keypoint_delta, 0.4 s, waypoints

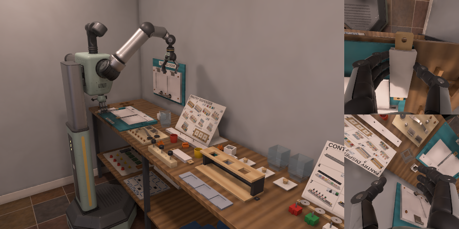R -14 337 2033, -1 100 0, -96 -1 26, 69, tips 0 -44 145, 23 43 146, 0 42 147, -23 43 147. L -656 756 2373, 1 100 0, -55 0 84, 49, tips 0 34 144, 23 -32 147, 0 -32 146, -23 -33 147. Base. Camera 1619, 0 32 95, 100 0 0

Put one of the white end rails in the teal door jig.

R500500499495499502504499500t500500500i500500500m500500500 L504505491509501489493501513t500473491i500515497m500514497r500515497 B500500500
